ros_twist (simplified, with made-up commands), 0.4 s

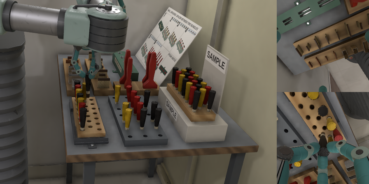R 410 -73 149, 1 0 -100, -42 91 0, 14, tips 0 -14 145, 14 8 145, -12 7 145. L 565 268 248, 0 0 -100, 0 -100 0, 142, tips 0 82 147, 71 -41 147, -71 -41 147. Base. Camera 188 -1100 557, 33 85 -40, 94 -32 10

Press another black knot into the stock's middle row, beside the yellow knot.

right_twist: {linear: {x: -0.003, y: -0.001, z: -0.034}, angular: {x: 0.00, y: 0.00, z: 0.00}}
right_gripper: {position: 0.018}
right_thumb: {thumb_x: 0.000, thumb_y: 0.000, thumb_z: 0.000}
right_index: {index_x: 0.000, index_y: 0.000, index_z: 0.000}
right_middle: {middle_x: 0.000, middle_y: 0.000, middle_z: 0.000}
left_twist: {linear: {x: 0.000, y: 0.000, z: 0.000}, angular: {x: 0.00, y: 0.00, z: 0.00}}
left_gripper: {position: 0.142}
left_thumb: {thumb_x: 0.000, thumb_y: 0.000, thumb_z: 0.000}
left_index: {index_x: 0.000, index_y: 0.000, index_z: 0.000}
left_middle: {middle_x: 0.000, middle_y: 0.000, middle_z: 0.000}
cmd_vel: {linear: {x: 0.000, y: 0.000}, angular: {z: 0.000}}
